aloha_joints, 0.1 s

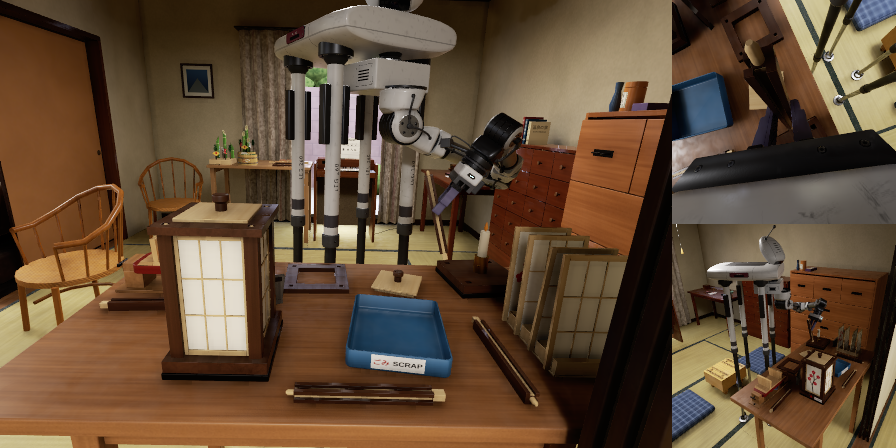R joints -74 67 82 140 68 98 -118, 472 -59 192, -37 -42 -83, -75 66 0, 19. Torso joints 683. Base. Camera 1080 -710 386, -83 49 -27, 50 86 3
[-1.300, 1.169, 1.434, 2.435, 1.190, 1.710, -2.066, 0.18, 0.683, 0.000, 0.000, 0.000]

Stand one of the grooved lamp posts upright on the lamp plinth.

[-1.577, 1.142, 1.493, 2.383, 1.069, 1.691, -1.971, 0.01, 0.684, 0.000, 0.000, 0.000]
